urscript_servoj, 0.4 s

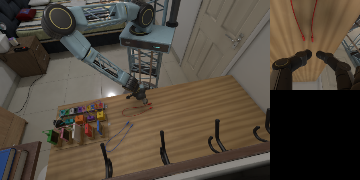R joints 32 72 36 134 94 -21 44, 360 123 131, -29 29 -91, -82 -57 9, 10, tips 0 -20 175, 30 123 158, 0 13 176, -30 124 158. Torso joints 728. Camera 904 253 1016, -54 -21 -81, -31 95 -4
servoj([0.5532, 1.2499, 0.6264, 2.3401, 1.6485, -0.3667, 0.7656])
rq_move(238)
set_thumb([0.000, -0.020, 0.175])
set_index([0.030, 0.123, 0.158])
set_middle([0.000, 0.013, 0.176])
set_ring([-0.030, 0.124, 0.158])
set_torso([0.728])

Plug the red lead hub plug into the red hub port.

servoj([0.5932, 1.3396, 0.6250, 2.2896, 1.7118, -0.3638, 0.6242])
rq_move(227)
set_thumb([0.000, -0.022, 0.176])
set_index([0.030, 0.125, 0.157])
set_middle([0.000, 0.019, 0.178])
set_ring([-0.030, 0.125, 0.157])
